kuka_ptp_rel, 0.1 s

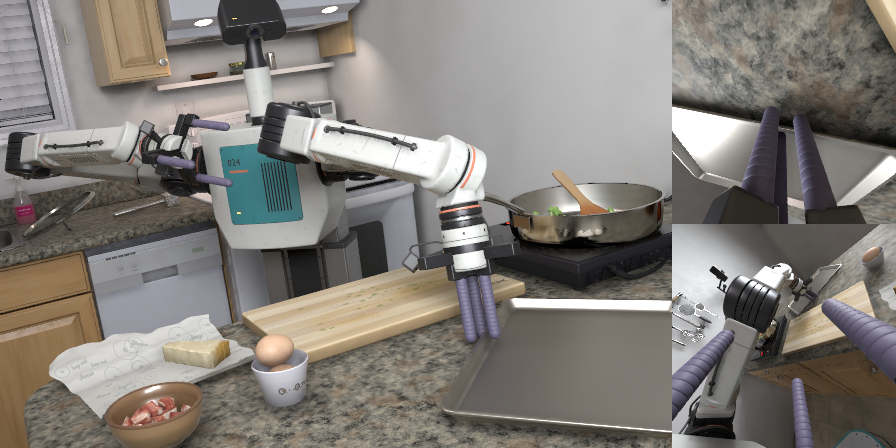R joints 122 64 78 144 75 11 32, 420 45 279, 29 94 -16, 95 -30 0, 116. L joints 107 -9 -72 77 102 -80 57, 682 576 17, 22 12 -97, -96 -17 -23, 22. Torso joints 667. Camera 1677 731 424, -92 -33 -21, -31 94 -13

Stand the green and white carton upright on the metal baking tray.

L: PTP_REL {A1 0.41, A2 0.90, A3 0.11, A4 0.61, A5 0.74, A6 -0.77, A7 -5.26}
L: GRIP(7.1)
